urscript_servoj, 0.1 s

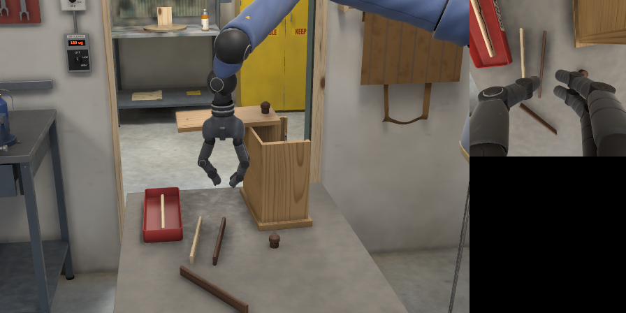R joints 109 14 -119 90 -66 19 -17, 817 3 188, -2 0 -100, -100 -3 2, 22, tips 0 -23 177, 15 22 178, -15 22 179. Torso joints 792. Base. Camera 668 1509 797, 8 -94 -34, -100 -8 -1
servoj([1.9047, 0.2406, -2.0826, 1.5695, -1.1507, 0.3351, -0.2904])
rq_move(218)
set_thumb([0.000, -0.023, 0.177])
set_index([0.015, 0.022, 0.178])
set_middle([-0.015, 0.022, 0.179])
set_torso([0.792])
set_base([0.000, 0.000, 0.0000])

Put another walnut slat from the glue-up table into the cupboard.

servoj([1.8420, 0.2082, -2.0977, 1.5209, -1.1089, 0.2963, -0.2583])
set_middle([-0.015, 0.022, 0.178])
set_base([0.000, 0.000, 0.0003])
